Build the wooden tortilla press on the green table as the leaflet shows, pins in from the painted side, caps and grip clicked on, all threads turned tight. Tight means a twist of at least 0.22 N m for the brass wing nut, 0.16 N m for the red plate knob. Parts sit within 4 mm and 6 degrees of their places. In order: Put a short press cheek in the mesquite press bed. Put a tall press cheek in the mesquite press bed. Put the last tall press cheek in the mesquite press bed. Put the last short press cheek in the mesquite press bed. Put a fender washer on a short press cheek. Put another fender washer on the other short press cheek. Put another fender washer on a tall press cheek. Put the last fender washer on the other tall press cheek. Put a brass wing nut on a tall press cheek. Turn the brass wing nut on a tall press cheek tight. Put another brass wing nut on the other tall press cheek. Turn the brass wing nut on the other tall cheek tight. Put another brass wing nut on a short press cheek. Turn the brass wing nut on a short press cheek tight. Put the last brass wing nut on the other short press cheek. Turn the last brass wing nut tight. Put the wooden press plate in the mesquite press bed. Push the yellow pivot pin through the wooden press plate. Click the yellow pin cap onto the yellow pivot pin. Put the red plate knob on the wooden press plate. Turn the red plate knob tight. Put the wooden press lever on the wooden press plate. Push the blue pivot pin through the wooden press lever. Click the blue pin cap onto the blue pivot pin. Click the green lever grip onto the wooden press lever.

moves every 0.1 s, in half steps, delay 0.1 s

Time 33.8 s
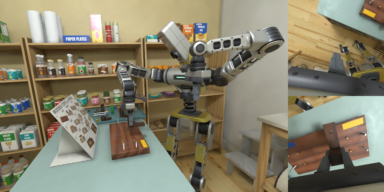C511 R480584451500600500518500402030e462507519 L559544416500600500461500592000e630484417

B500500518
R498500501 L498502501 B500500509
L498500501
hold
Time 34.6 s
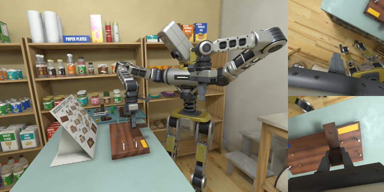C511 R483584447500600500521500402030e462507513 L564544416500600500457500590000e635483420

R485500488500548500500
R483500485500558500500
R481500485500562500500
R479500484500562500500
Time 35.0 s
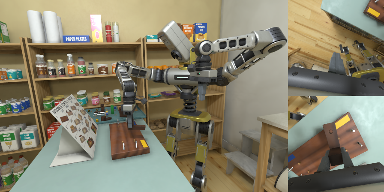C511 R479584444500600500484500401030e463507512 L564544416500600500457500590000e635483420

R480498482500564500500e509492488
R482498483500564500500
R482498483500562502500
R481502485500562500500
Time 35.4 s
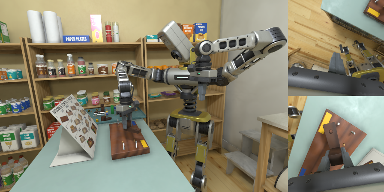C511 R475584441500600500441500419030e464506509 L564544416500600500457500590000e635484420

R479500484498564500500
R479500484498564500500
R483504485500558500500
R485510488500548500500
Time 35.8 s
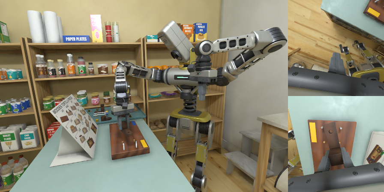C511 R471584438500600499411500455030e465507507 L564544416500600500457500590000e635484420

R490520491500532502500
R495526497500518502500
R498520500
R498506500500502500500
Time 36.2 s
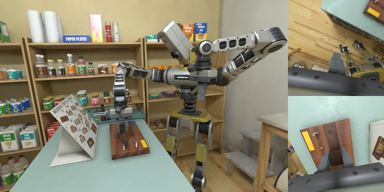C511 R469588436499600500403499474030e466509504 L564544416500600500457500590000e635484420

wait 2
R500500500
R498502500
R496506499
R498510500
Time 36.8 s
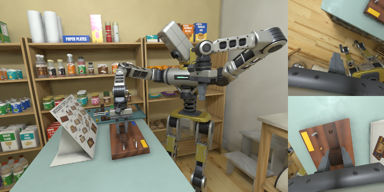C511 R469589436499600500403499475030e466509504 L564544416500600500457500590000e635484420

R500510500
R500510502
R500512502
R500512500
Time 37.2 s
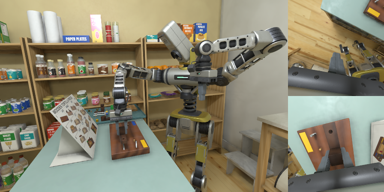C511 R468591436499600500403499475030e466510504 L564544416500600500457500590000e635484420

R500510500
R500510500
R500512500
R500512500500500498500
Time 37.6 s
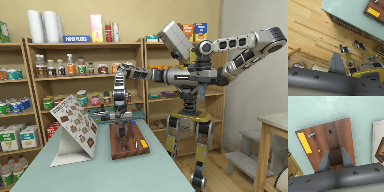C511 R468593436499600500403499475030e466512504 L564544416500600500457500590000e635484420

R500512500
R500510500
R500510500
R500510500
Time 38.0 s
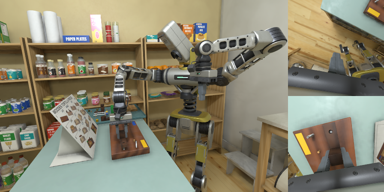C511 R468596436500600500403500475030e466513503 L564544416500600500457500590000e635484420

R500512500e503500495
R500512500
R500510500
R500510500
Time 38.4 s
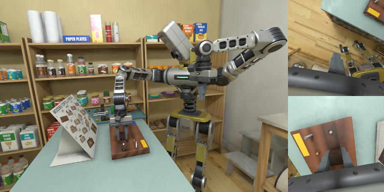C511 R468598436500600500403500475030e467514502 L564544416500600500457500590000e635483420

R500514500
R500512500
R500510500
hold
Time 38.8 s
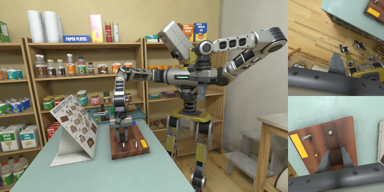C511 R468601436500600500403500475030e467515502 L564544416500600500457500590000e635483420

hold
hold
R500504500500500500514
hold
hold
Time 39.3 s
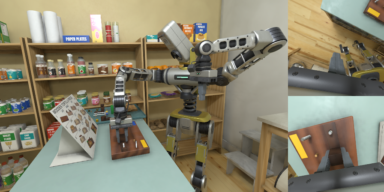C511 R468601436500600500403500475041e467516502 L564544416500600500457500590000e635483420

hold
R500482500
R500452502
R497428520500510500500
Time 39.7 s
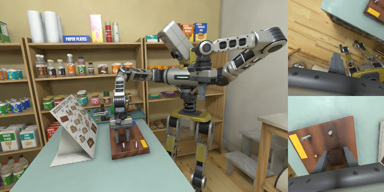C511 R468601436500600500403500475044e467515502 L564544416500600500457500590000e635483420

R493420552500524500500
R485438583500538500503e463456588
R481468607500548500500e456482609
R480492619500554498500e457502619
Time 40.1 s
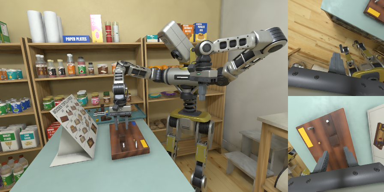C511 R467586446500600499400500490047e462505514 L564544416500600500457500590000e635483420

R479500623500556498500e464518625
R481500625502556499500e473530629
R479500625502556500500e486538630
R479502625502556500500e500538632
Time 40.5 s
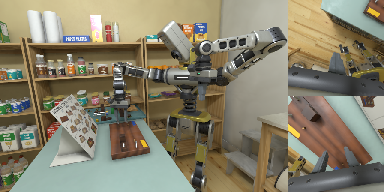C511 R463584472500600499405500530047e454508541 L564544416500600500457500590000e636483420

R479502625502556499500e513548635
R479502625502556499500
R479502625502556500500
R479502625502556500500
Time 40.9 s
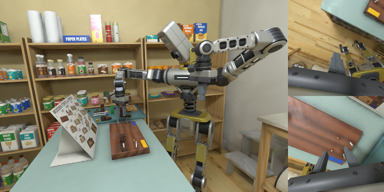C511 R458584498500600499425501566047e457518570 L564544416500600500457500590000e636484420

R479500625502556499500
R479500625502556499500
R479502625502556500500
R478502627502556500500
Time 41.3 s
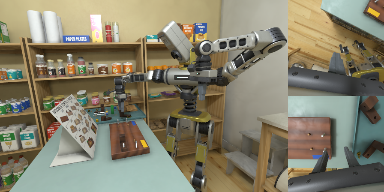C511 R454584524500600499457501590047e472532594 L564544416500600500457500590000e636484420

R478502627502556499500
R479502625502554499500e586510553
R480502619502552499500e577494544
R482500603502544500500e562486532
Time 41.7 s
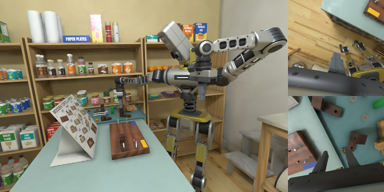C511 R450585550500600499497501600047e492540609 L564544416500600500457500590000e636484420

R487500575502534500500e540480520
R491500545502520500500e522482512
Re505488503
R499500504
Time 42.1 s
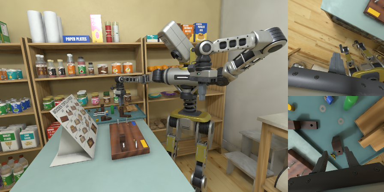C511 R448585566500600500522500597047e502537614 L564544416500600500457500590000e635483420

hold
hold
R500516500
R498530500
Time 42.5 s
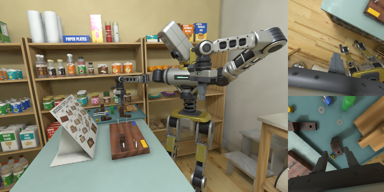C511 R448585567500600500523500597047e502536614 L564544416500600500457500590000e635484420

R498536501
R500536500
R500536500e499506498
R500534500e500510498
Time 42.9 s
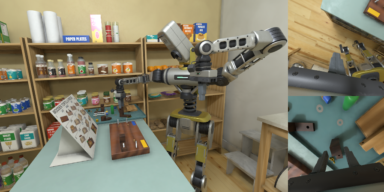C511 R447592567500600500522500597047e502536614 L564544416500600500457500590000e635484420

R500532500
R500528500
R500516500
hold
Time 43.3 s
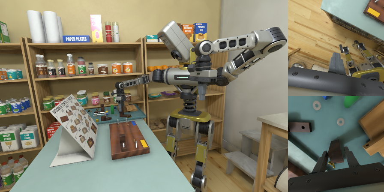C511 R447598567500600500523500597047e502537614 L564544416500600500457500590000e635483420

R500500500
R500500500500500500460
R500500500500500500460
R500500500500500500460
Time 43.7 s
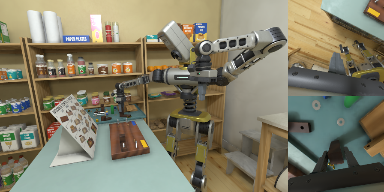C511 R447599567500600500522500597031e502537614 L564544416500600500457500590000e635483420

R500500500500500500490
R500500500500500500490
R500500500500500500490
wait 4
R500466500
R501432494500496500500e498496500
R503412470500478500500e479492493
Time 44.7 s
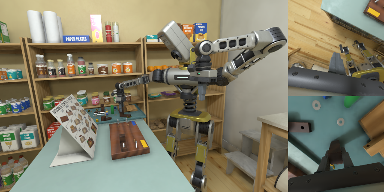C511 R447597567500600500522500597030e502537614 L564544416500600500457500590000e635483420

R504412445500456500500e458486485
R506436427502440500500e442486475
R507466417502434499500e437488472
R508488413500432498500e436484467
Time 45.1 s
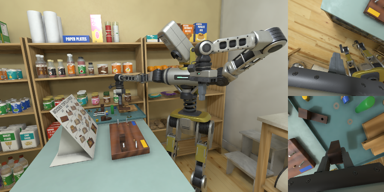C511 R448580557500600500495500600030e495535611 L564544416500600500457500590000e635483420

R508498411498430500500e438482462
R508500411498430500500e437484455
R508500411500430500500
R508500413500430500500
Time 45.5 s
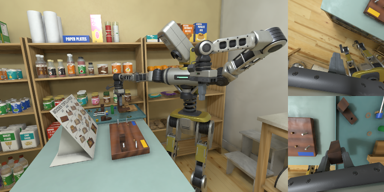C511 R450578538500600500446500584030e481531603 L564544416500600500457500590000e635483420

R508500413498430500500
R508500413498432500500
R508500413500432500500
R508500413500430500500
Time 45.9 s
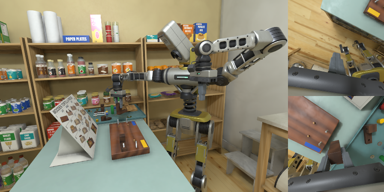C511 R451578520500600500411500546030e467526590 L564544416500600500457500590000e635483420

R508500413500430500500
R507498415498434500500
R505500423498438500500
R504512445500456500500
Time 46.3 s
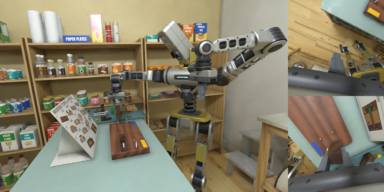C511 R453579501500600501400500497030e458522573 L564544416500600500457500590000e635483420

R503524470500476500500e491494469
R502518490
R500504498
hold
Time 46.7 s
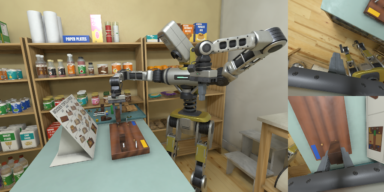C511 R453582493500600501403500475030e455521565 L564544416500600500457500590000e635484420

R500500502500500500500
hold
R500500500
R500502500
R500506500
R500508500
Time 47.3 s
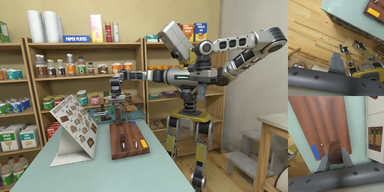C511 R453582493500600501403500475030e455521565 L564544416500600500457500590000e635483420

R500510500
R500510500
R500510500
R500510500
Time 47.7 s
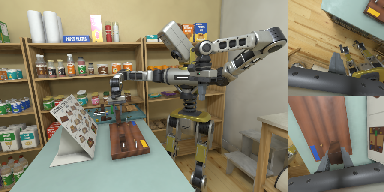C511 R453584493500600501403500475030e455522565 L564544416500600500457500590000e635483420

R500510500
R500510500
R500510500
R500510500
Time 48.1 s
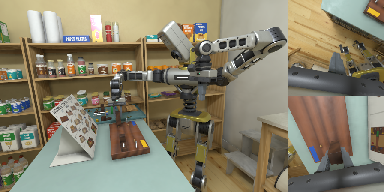C511 R453586493500600501403500475030e455522564 L564544416500600500457500590000e635483420

R500510500
R500510500
R500510500
R500510500
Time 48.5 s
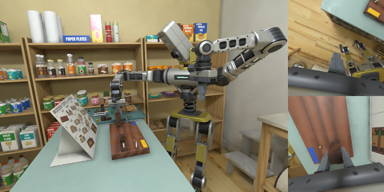C511 R453589493500600501403500475030e455523564 L564544416500600500457500590000e635483420

R500510500
R500508500
R500508500
R500510500
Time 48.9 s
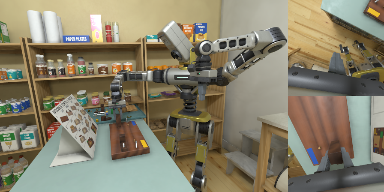C511 R453591493500600501403500475030e455523564 L564544416500600500457500590000e635484420

R500510500
R500506500
hold
hold
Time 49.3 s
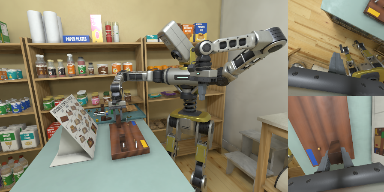C511 R453592493500600500403500475030e455524564 L564544416500600500457500590000e635483420

R500500500
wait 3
R500500500500500500514
hold
hold
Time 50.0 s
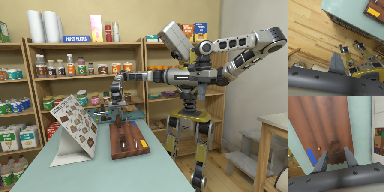C511 R453592493500600501403500475044e455524564 L564544416500600500457500590000e635484420

hold
R500490500
R500462502
R495434511
R483420533502500500500
